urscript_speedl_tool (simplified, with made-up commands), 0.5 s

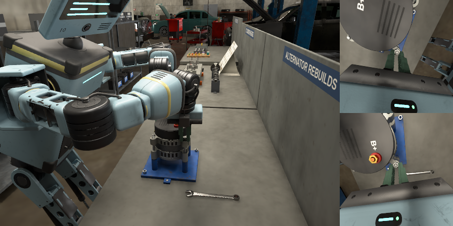R 43 398 747, 2 98 20, 100 -1 -8, 12. L -49 398 894, -2 98 -20, -100 0 7, 12. Base. Camera 1397, -1 38 92, 100 2 0

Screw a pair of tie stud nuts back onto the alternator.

right: speedl(in_tool([0.000, 0.001, 0.000, 0.01, 0.02, -0.06]), a=5)
right: rq_move(193)
left: speedl(in_tool([0.001, 0.001, 0.000, 0.02, 0.00, -0.07]), a=5)
left: rq_move(192)
set_base([0.000, 0.000, 0.000])
